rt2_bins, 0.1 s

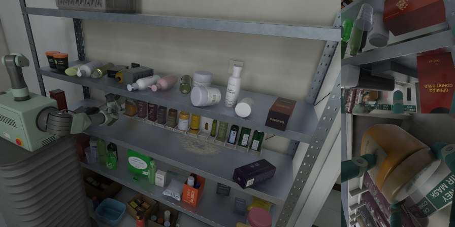R 758 -55 1065, 69 -17 -71, 69 -17 71, 88, tips 0 -40 143, 52 25 149, -52 25 149. L 326 395 1026, 46 -25 -85, 2 96 -27, 142, tips 0 82 147, 71 -41 147, -71 -41 147. Base. Camera -483 -1029 1766, 81 39 -44, 45 -89 5

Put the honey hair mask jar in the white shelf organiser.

0 128 128 126 128 128 128 124 128 128 128 128 128 128 128 128 128 128 128 128 128 128 128 0 128 128 128 128 128 128 128 128 128 128 128 128
